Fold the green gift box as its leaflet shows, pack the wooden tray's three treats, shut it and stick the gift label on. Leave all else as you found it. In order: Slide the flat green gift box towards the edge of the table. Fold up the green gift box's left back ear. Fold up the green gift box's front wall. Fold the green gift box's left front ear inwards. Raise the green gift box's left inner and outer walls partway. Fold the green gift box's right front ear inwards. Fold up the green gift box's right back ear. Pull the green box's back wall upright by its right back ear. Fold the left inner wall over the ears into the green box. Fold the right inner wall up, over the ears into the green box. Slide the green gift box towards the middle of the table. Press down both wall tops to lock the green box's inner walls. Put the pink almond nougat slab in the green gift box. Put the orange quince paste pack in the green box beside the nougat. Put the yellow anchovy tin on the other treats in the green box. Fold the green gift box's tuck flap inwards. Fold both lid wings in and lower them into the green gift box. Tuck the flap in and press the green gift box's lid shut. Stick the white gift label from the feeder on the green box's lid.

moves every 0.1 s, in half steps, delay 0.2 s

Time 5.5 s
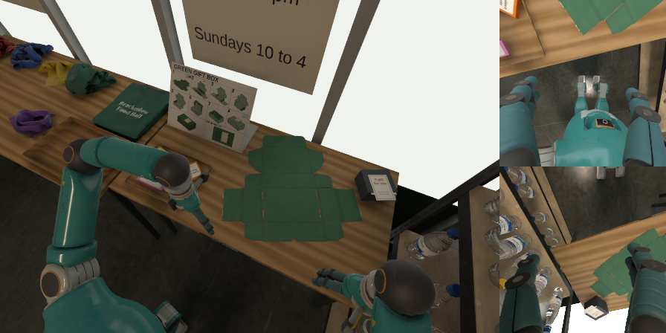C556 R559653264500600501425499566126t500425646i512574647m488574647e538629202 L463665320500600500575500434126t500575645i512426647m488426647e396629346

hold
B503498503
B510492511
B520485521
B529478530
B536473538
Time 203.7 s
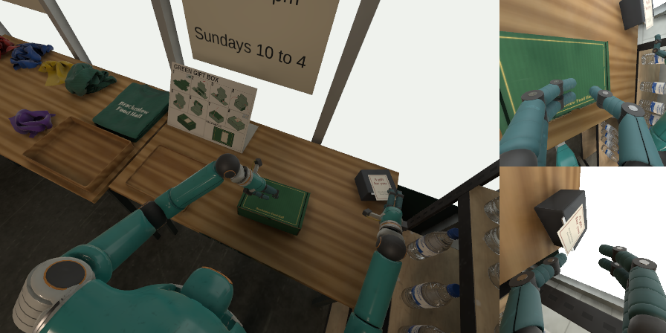C556 R631690345546538580504409541047t500467646i512532646m488532647e569690236 L523690350560580500572446456019t500518646i512482647m488482647e427681326

L434498539500500504500e452490517
L425496543498500505500
L415496548
L418498547499500503500
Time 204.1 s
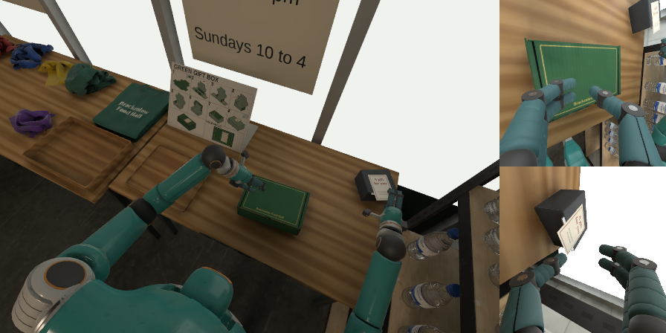C556 R630690345546538580504409541047t500467646i512532646m488532647e569690236 L510690358558581501574448457019t500518646i512482647m488483646e419680329

L450502529
L485500510
hold
L502500499
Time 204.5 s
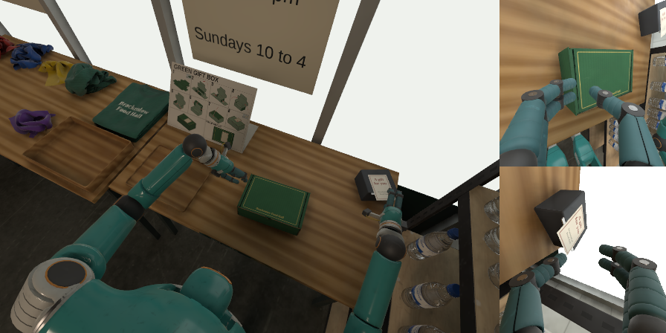C556 R630690345546538580503409541047t500467646i512532646m488532647e569690236 L497689365557582500574448457019t500518646i512482647m488483646e409679330

hold
hold
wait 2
R505532497511492499500t500503500i500497500m500497500
R510562497520486499500t500504499
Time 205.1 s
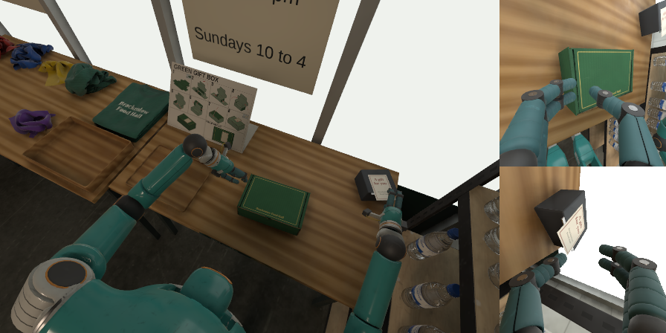C556 R630690345546538580504409541047t500467646i512532646m488532647e569690236 L497689365557582500574448457019t500518646i512482647m488483646e409679330

R512570503522486500500t500503500
R512554516521490501500t500505499i500497499m500496499
R516536528513496500500t500500501i500499500m500499500
R518518536506500499500t500499500
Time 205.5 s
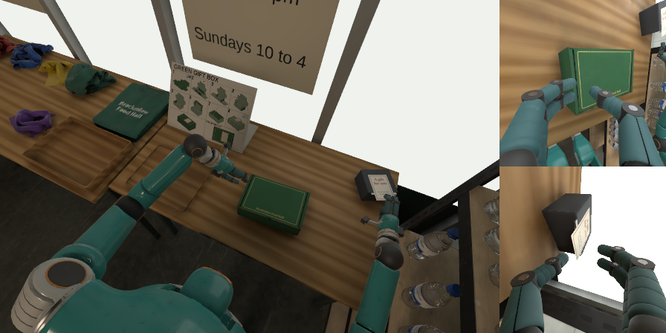C556 R632700345540528587500405531041t500470645i512529646m488529647e570691231 L497689365557582500574448457019t500518646i512482647m488483646e409679330

R514506533
R511502523t500499500
R505500511
R502500504
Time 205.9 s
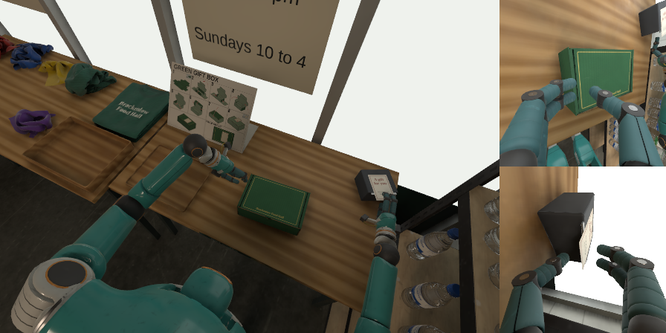C556 R635705352538522590500403524040t500471645i512528646m488528647e575685236 L497689365557582500574448457019t500518646i512482647m488483646e409678330

hold
hold
Rt500504500i500496500m500496500
Rt500505500m500495500
Rt500505500i500496500m500495500
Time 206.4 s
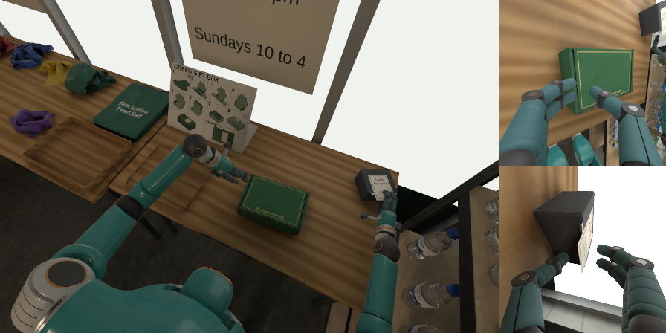C556 R636705354538523590500403525041t500470645i512528646m488528647e575683238 L497689365557582500574448457019t500518646i512482647m488483646e409679330

Rt500505500i500496500m500495500
Rt500505500i500496500m500495500
Rt500505500i500496500m500495500
Rt500505500i500496500m500495500
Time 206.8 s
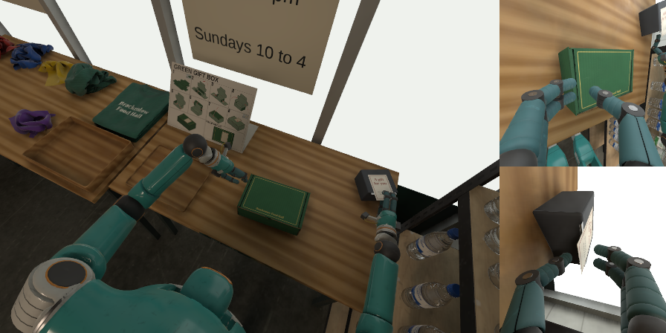C556 R636705354538523590500403525030t500476645i512524646m488523647e575683238 L497689365557582500574448457019t500518646i512482647m488483646e409679330

Rt500505500i500496500m500495500
Rt500505500i500496500m500495500
Rt500505500i500496500m500495500
Rt500505500i500496500m500495500
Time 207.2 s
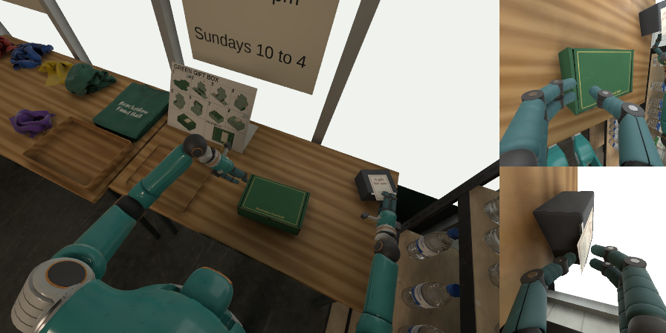C556 R636705354538523590500403525018t500482645i512519646m488517647e575683238 L497689365557582500574448457019t500518646i512482647m488483646e409679330

Rt500505500i500496500m500495500
Rt500505500i500496500m500495500
Rt500505500i500496500m500495500
Rt500505500i500496500m500495500
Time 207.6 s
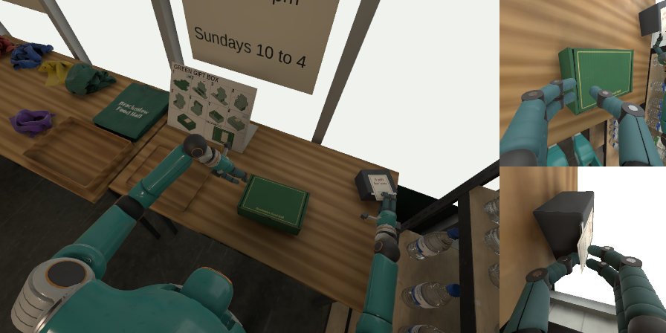C556 R636705354538523590500403525007t500488645i512515646m488511647e575683238 L497689365557582500574448457019t500518646i512482647m488483646e409679330

Ri500496500m500495500
Ri500496500m500499499
Rt500501499i500495500
Rt500502499i500499500m500497499
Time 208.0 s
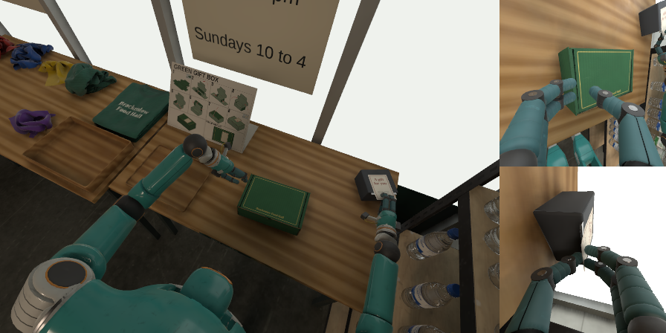C556 R636705354538523590500403525000t500493646i512510646m488508648e575683237 L497689365557582500574448457019t500518646i512482647m488483646e409679330

Rt500506498i500498499m500493498
Rt500510496i500495497m500491497
Rt500512494i500492496m500489496
R499500498
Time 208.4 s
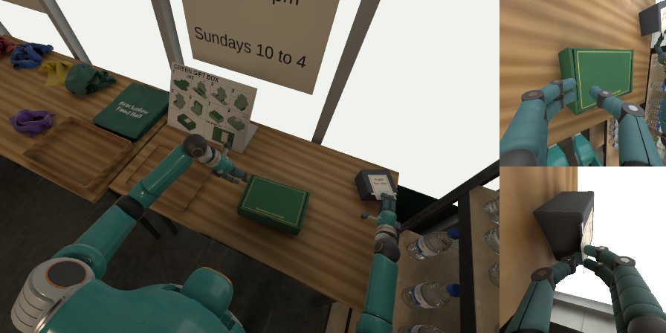C556 R636705354538523590500403525000t500493646i512509647m488507647e575683237 L497689365557582500574448457019t500518646i512482647m488483646e409679330

R499494489
R499490476i500493497
R502486468
R501484470t500510496i500492497
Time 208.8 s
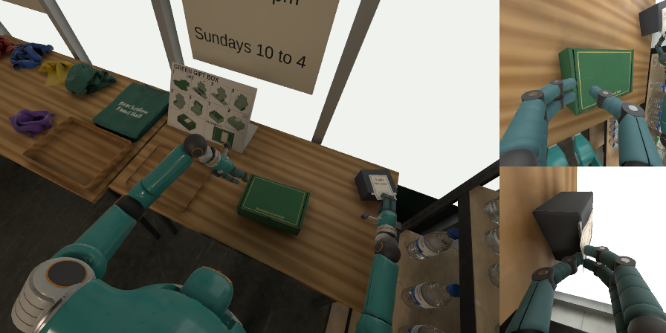C556 R636704352538523590500403525000t500495645i512508646m488506647e575684237 L497689365557582500574448457019t500518646i512482647m488483646e409679330

R503484474t500508497i500493497m500492496
R503484474t500506498i500494498m500494497
R502480477t500506497
R498478477
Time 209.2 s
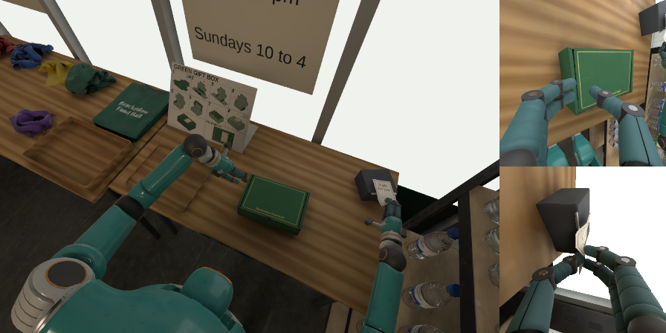C556 R636701346538523590500403525000t500495645i512509646m488506647e575687230 L497689365557582500574448457019t500518646i512482647m488483646e409679330

R490472476502508499500
R483468470502516499500
R475460463500524500500
R473456458500530500500
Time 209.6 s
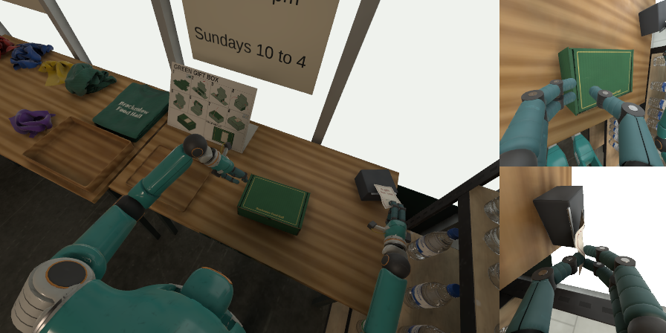C556 R635695341542522588500403524000t500495645i512509646m488506647e573690226 L497689365557582500574448457019t500518646i512482647m488483646e409678330

R482472469500522500500t500508497i500493497m500493497
Rt500509496i500492496m500492496
Rt500508497i500493497m500493497
Rt500506497i500494497m500494497
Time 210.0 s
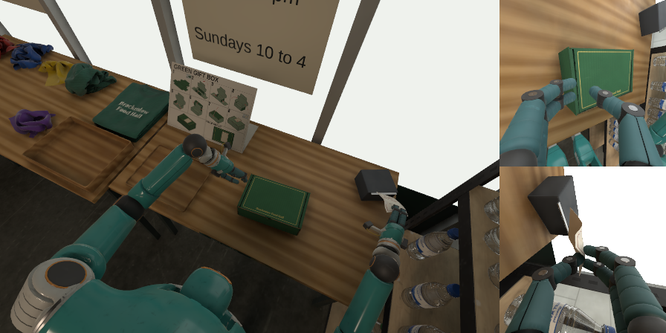C556 R631688333555522580504403524000t500495645i512509646m488506647e558700228 L497689365557582500574448457019t500518646i512482647m488483646e409679330

hold
hold
R460492495501500502500 L503500501500498500500
R421484489499500503500 L506500499
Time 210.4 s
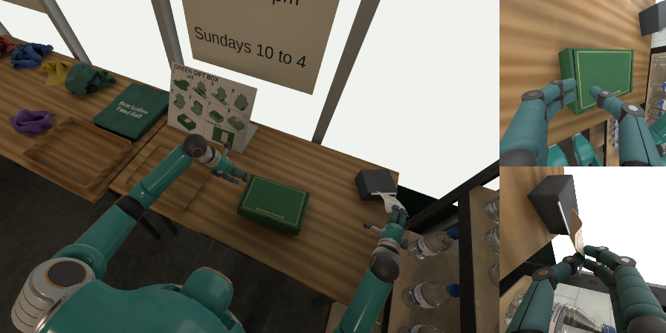C556 R631689333555522580504403524000t500495645i512508646m488506647e558700228 L497689365557582500574448457019t500518646i512482647m488483646e409679330

R404482487499502503500
R404482491t500508497i500493497m500493497e423528506
R406486495499500503500t500509496i500492497m500492497
R407488496499500503500t500508497i500493497m500493497
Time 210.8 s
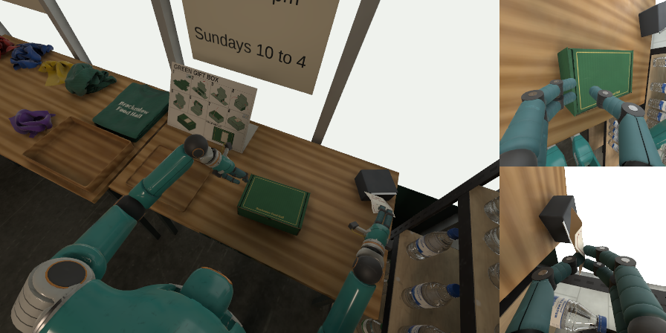C556 R615686331555523580506403524000t500494645i512508646m488506647e548705228 L497689365557582500575448458019t500518646i512482647m488483646e409679330

R408490498499502503500t500506497i500494497m500494497
R407492501
R407494505499500503500
R408496507499500503500
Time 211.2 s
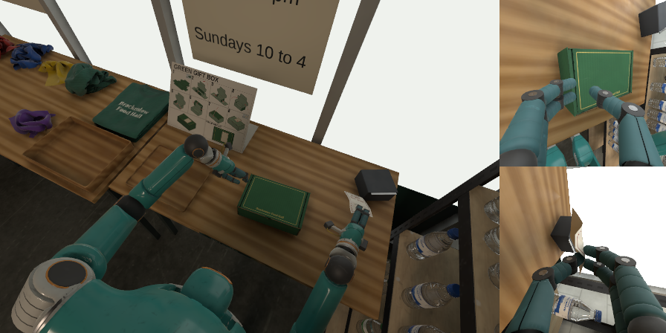C556 R594684330556525579508404525000t500495645i512508646m488506647e532709229 L498689365557582500575448458019t500518646i512482647m488483646e409679330

R409498509498504501500e445500498
R410500511500506500500e472502489
R410502513501508497500e486502489
R410504515499508498500e493502495
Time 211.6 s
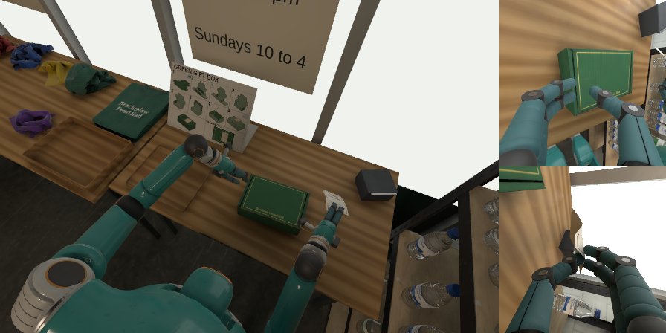C556 R574683332557527578510404526000t500495645i512508646m488506647e517709230 L497689365557582500575448458019t500518646i512482647m488483646e409679330

R409504518499508498500e502498504
R407508519499508498500e506496513
R408510521501508497500e502496521
R409510524501508497500e493492532
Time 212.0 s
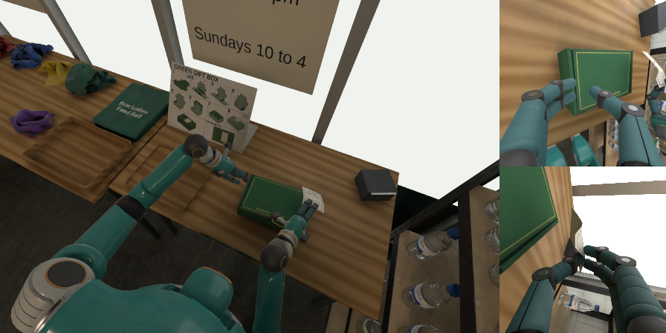C556 R555684336562526574510404525000t500495645i512508646m488506647e515709229 L498689365557582501575448458019t500518646i512482647m488483646e409678330

R409512529499508498500e499488543
R416510528499508498500e509482551
R448508517499504498500e510488533
Re503496512
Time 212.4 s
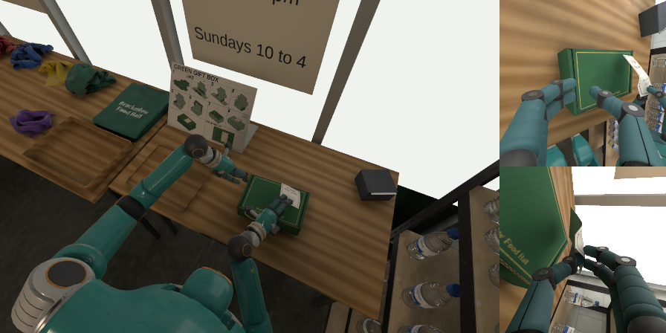C556 R535686341567524570510403524000t500495645i512508646m488506647e515708236 L498689365557582501575448458019t500518646i512482647m488483646e409679330

hold
R500500500500500500500
hold
hold
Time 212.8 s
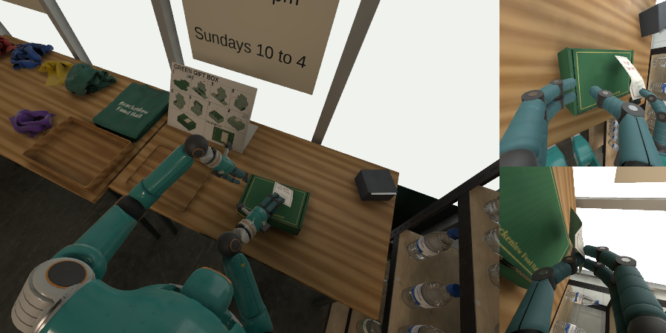C556 R531687342568524569509403524000t500495645i512508646m488506647e516706240 L498689365557582500575448458019t500518646i512482647m488483646e409679330

R499512498496504500500
R497524495492508502500
R497530495488508503500e503496510
R498530496485504505500e519496515 L506500499
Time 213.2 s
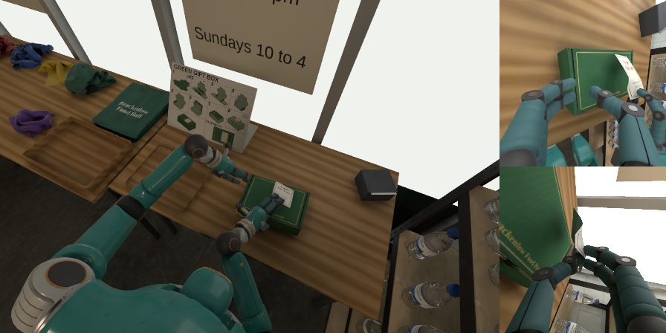C556 R530689342569525567510404526000t500495645i512508646m488506647e515706240 L498689365557582500575448458019t500518646i512482647m488483646e409679330

R499528498479500508500e510494515 L546500493498500501500
R499528498471500510500 L589502486497500504500
R501520502468500511500 L606500484495500504500
R501516502469500513500e495486531 L599506485
